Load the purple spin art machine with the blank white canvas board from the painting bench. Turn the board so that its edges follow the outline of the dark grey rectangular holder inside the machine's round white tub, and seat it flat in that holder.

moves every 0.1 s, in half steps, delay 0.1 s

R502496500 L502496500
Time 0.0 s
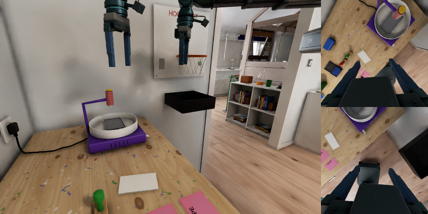C517 R527506428501600500534500594080e551443424 L467506383500600499534501594080e491443375

R504496499 L507496496504496507500
R508496498 L516494488506488517500
R516496496 L528490472510478531500
R519496495 L536480456513470542500
R519496495 L540470439511466551500
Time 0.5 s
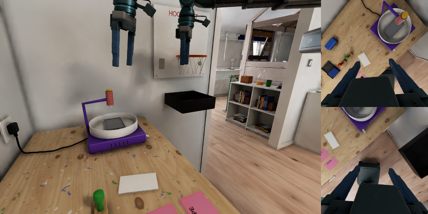C517 R529506428501600500534500594080e553443423 L472505377479598504520500598080e509443367

R519496495 L541458426507464554500
R519496495 L544450413505466552500
R519498495 L550440401500466551500
R517496496 L549442407499470546500
R514496499 L540452428498478533500
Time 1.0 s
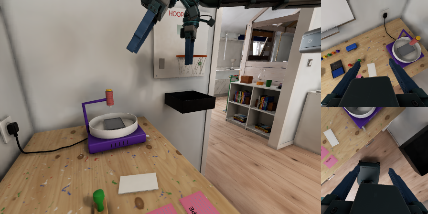C517 R533506427501600500534500594080e557443422 L483494357441580495492500600080e541443354

R510498500 L524470455497488519500
L510486481
hold
L502496500500500500500
hold
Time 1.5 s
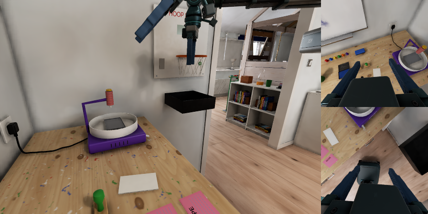C517 R535506427501600500534500594080e559443422 L487489349432572489484500599080e554443349

hold
L502498501
R504498499
hold
hold
hold
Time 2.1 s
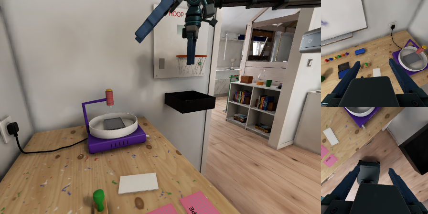C517 R535506426501600500534500594080e559443422 L487489349432572489484500599080e554443349

L504498499
R504504499e502506500 L504502499e500506500
R504512499e502514500 L502510500e500514500
R502520500e500522500 L502518500e500522500
R502526500e500528500 L502524500e500528500
R502532500e500534500 L502530500e500534500
R502538500e500540500 L502536500e500540500
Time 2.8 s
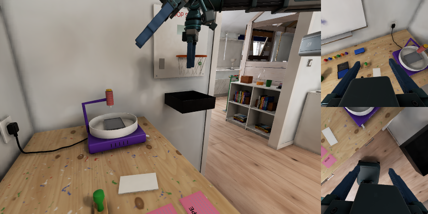C517 R535510426501600500534500594080e559447422 L487493349432572489484500599080e554447349

R502544500e500542500 L504544499e498542500
R504550499e502546500 L504550499e496546499
R504554499e502546500 L502554500e494546499
R502556500e500546500 L502554500e494546499
R502556500e500544500 L502552500e496544501
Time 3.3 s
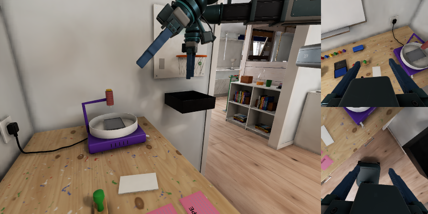C517 R535522426501600500534500594080e559459422 L487505349433573489484500599080e553459349

R502556500e500544500 L504550499e498544500
R502556500e500544500 L504548499e500544500
R502554500e500544500 L502546500e500544500
R502556500e500544500 L502550500e498544500
R502556500e502544500 L502550500e498544500
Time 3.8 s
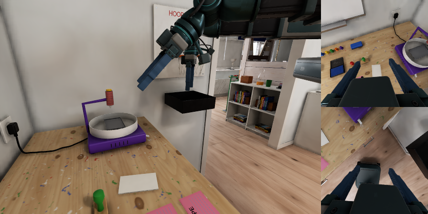C517 R535534426501600500534500594080e559471422 L487518349433574489484500599080e553471349

R502556500e502546500 L502550500e498546500
R504558499e502546500 L502550500e498546500
R504558499e502544500 L502550500e500544500
R502554500e500546500 L504546499e502546500
R502556500e500544500 L504548499e502544500
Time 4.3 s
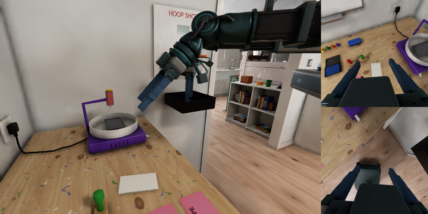C517 R535547426501600500534500594080e559484422 L487530349433574489484500599080e553484349

R502556500e500544500 L502550500e498544500
R502556500e500546500 L502550500e496546501
R502558500e500544500 L502550500e498544500
R502554500e500544500 L502546500e500544500
R502554500e500544500 L502548500e500544500
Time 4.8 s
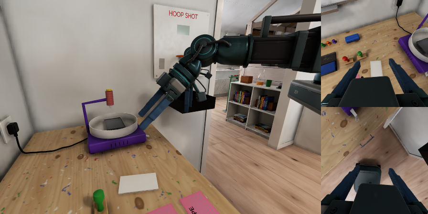C517 R535559426501600500534500594080e559496422 L487543349433574489484500599080e553496349

R502554500e500544500 L502548500e500544500
R502554500e500544500 L502548500e500544500
R502554500e500544500 L502548500e500544500
R502556500e500544500 L502550500e498544500
R502556500e500544500 L502548500e500544500
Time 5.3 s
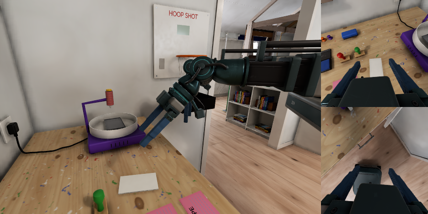C517 R535572426501600500534500594080e559509422 L487555349433574489484500599080e553509349

R502556500e500544500 L502550500e500544500
R502556500e500544500 L504550499e500544500
R502556500e500544500 L502548500e500544500
R502554500e500544500 L502546500e500544500
R502554500e500544500 L502548500e500544500
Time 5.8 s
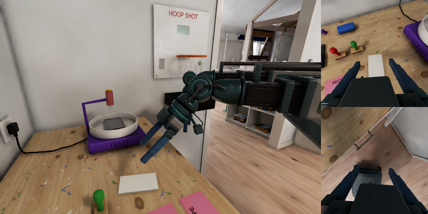C517 R535586426501600500534500594080e559524422 L487569349433574489484500599080e553524349

R502556500e500544500 L502548500e500544500
R502556500e500546500 L502550500e498546500
R502554500e500544500 L502548500e500544500
R502550500e500544500 L502544500e502544501
R502544500e500546500 L502536500e506546501
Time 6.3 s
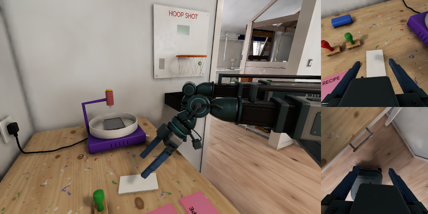C517 R535598426501600500534500594080e559536422 L487581349433573489484500599080e553536349

R502534500e500536500 L502528501e506536501
R502522500e500524502 L502520501e502524501
R502512500e500514502 L502512500e500514500
hold
hold
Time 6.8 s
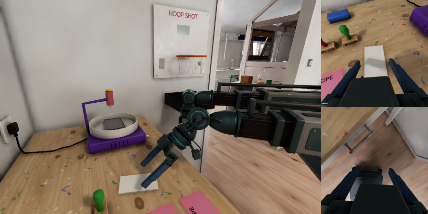C517 R535606426501600500534500594080e559543422 L487588349432572489484500599080e554543349

hold
L502504500501500496500
L500512500502498491500
L498516500503498487500
L500518500502500485500
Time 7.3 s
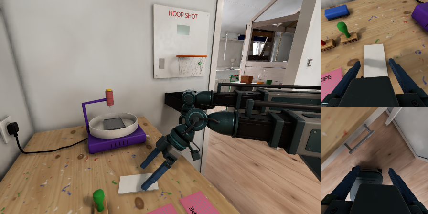C517 R535605426501600500534500594080e559543422 L487591349436576490484500599080e551543349

L500516500503500487500
L500514500501500489500
L502510500500500492500
L501504498501500496500
hold
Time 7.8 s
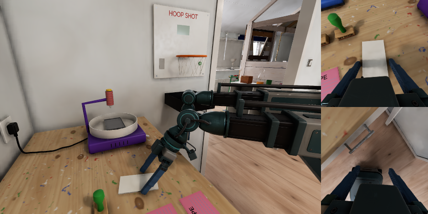C517 R535605426501600500534500594080e559543422 L486594350443582491484500599080e546543349

hold
L502500500500500500496
hold
hold
hold
L502498501502500500496
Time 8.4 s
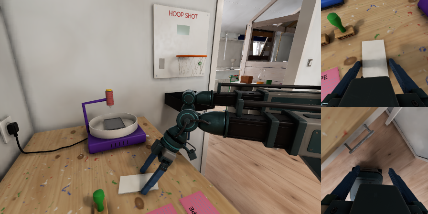C517 R535605426501600500534500594080e559543422 L487594349444582490484501599076e546543349

hold
L500498502502500500496
hold
L500498502502500500496
hold
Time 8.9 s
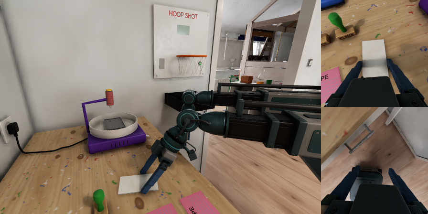C517 R535605426501600500534500594080e559543422 L487594349444582490484501599070e546543349

L501498504502500501496
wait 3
R500494500 L500494502
R500482500e500484500 L500482502e498484499
R502464500e500468500 L500466500e500468498
R504448499e502458501 L502450500500500500500e502458500
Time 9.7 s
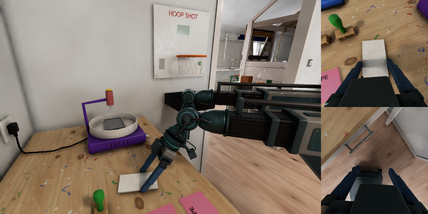C517 R535603426501600500534500594080e559541422 L486592349444582491484500599069e546541349

R502440500e502454501 L502440500e506454501
R502436500e500454502 L502436500e509454502
R502438500e500454500 L502442500e506454501
R502440500e500456500 L502444500e502456500
R502446500e500456500 L502452500e496456499
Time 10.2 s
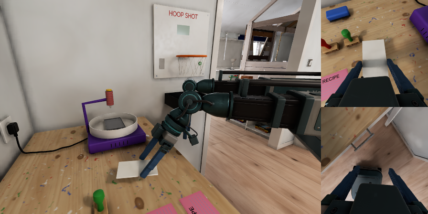C517 R535591426501600500534500594080e559529422 L486579349442581491484500599069e547529349

R502460500e500464500 L502466500e494464499
hold
L502496500
hold
hold
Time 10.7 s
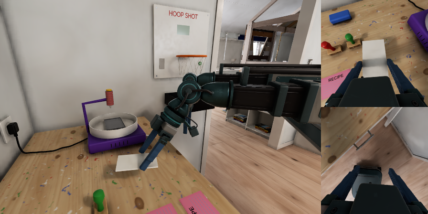C517 R535585426501600500534500594080e559522422 L486574349444582491484500599069e546522349

hold
L496492509499506502500
L488488519499514506500
L481484530500524510500
L476480537501532512500
L473478542499534515500
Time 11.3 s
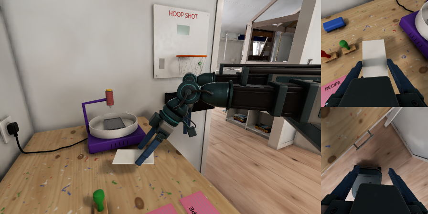C517 R535585426501600500534500594080e559522422 L483572354439579498496500600069e546522349

L472478544501534514500
L472478546503536512500
L472480546503536512500
L472480546502536510500
L473482548504536509500
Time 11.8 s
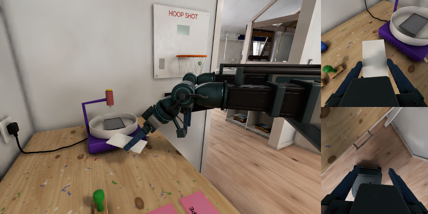C517 R535585426501600500534500594080e559522422 L474567367434572522532500595069e540522348

L473484550504536507505
L472488552503536505500
L470492555501536504500
L471494557500538502500
L470494561500538502500
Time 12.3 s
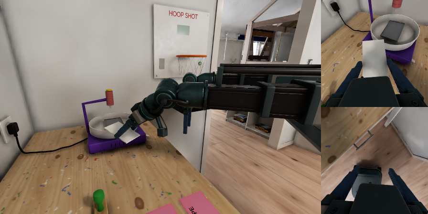C517 R535585426501600500534500594080e559522422 L467565380441569542558500581069e530522348

L466496564500538500500
L466496570500538500500
L465496575500536500500
L461496584500536500500
L458498589500534500500
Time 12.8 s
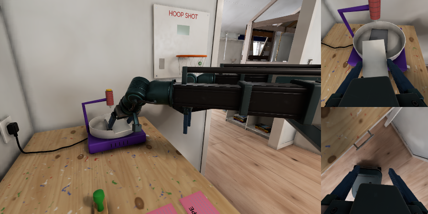C517 R535585426501600500534500594080e559522422 L457565398458568560582500557069e510522354

L457506591495524497500
L460516588488514495500
L471524573484506492500
L478524551482502492500
L487520530484500494500
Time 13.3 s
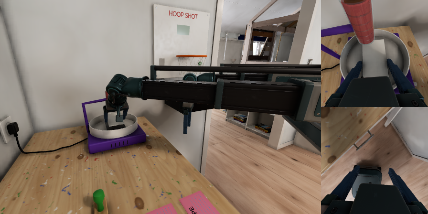C517 R535585426501600500534500594080e559522422 L446570420472576559590500543069e489522373

L493516520486500495500
L497510511491498496500
L499504506493500498500
L500500502498500499500
hold
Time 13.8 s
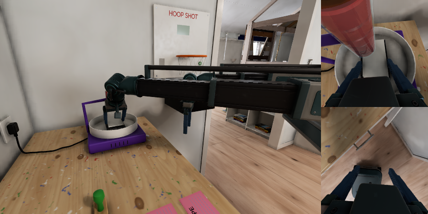C517 R535585426501600500534500594080e559522422 L444574424475582552590500543069e483522383

hold
L502496500500500500500
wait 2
L501496498
L503498495498502499500
L503500495496502499500
L501502498496500499511
L502500501498500499500
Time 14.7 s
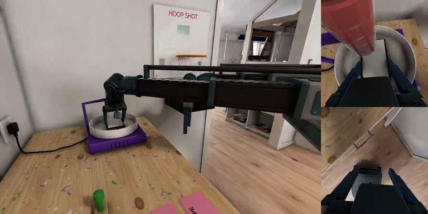C517 R535585426501600500534500594080e559522422 L444575423476583551590500543069e483522383

hold
L502496500
hold
hold
L501494498
L503486495507500502500
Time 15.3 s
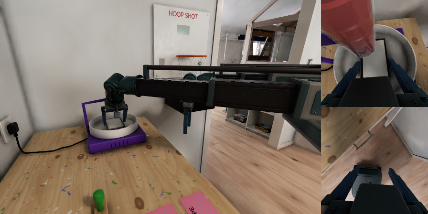C517 R535585426501600500534500594080e559522422 L444575423477584550590500543080e482522384

L504478491514500507500
L511468479518500508500
L517464467521500509500
L524462449521500509500
L531464435519500510500
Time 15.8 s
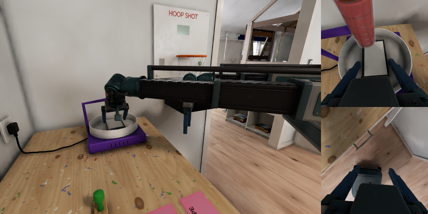C517 R535585426501600500534500594080e559522422 L446570419472576559590500543080e487522375

L538472419514500507500
L540480414509500504500
L541488416505500503500
L538492421502500501500
L530494437
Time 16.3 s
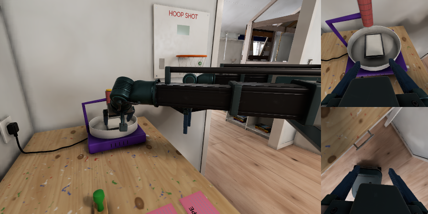C517 R535585426501600500534500594080e559522422 L455564399468567567590500543080e500522352

L520496456
L511498479
hold
L502496500
L502496500
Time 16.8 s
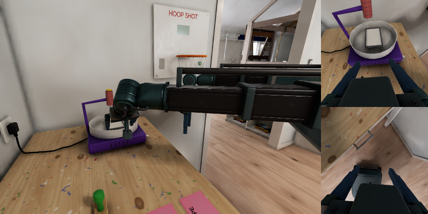C517 R535585426501600500534500594080e559522422 L460564389468566568590500543080e505522343

hold
hold
L502496500
hold
L504496499
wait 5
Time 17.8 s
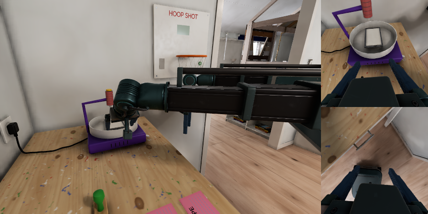C517 R535585426501600500534500594080e559522422 L460564389468566568590500543080e505522343

hold
hold
hold
hold
hold
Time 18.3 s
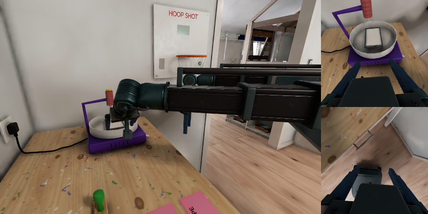C517 R535585426501600500534500594080e559522422 L460564389468566568590500543080e505522343

done
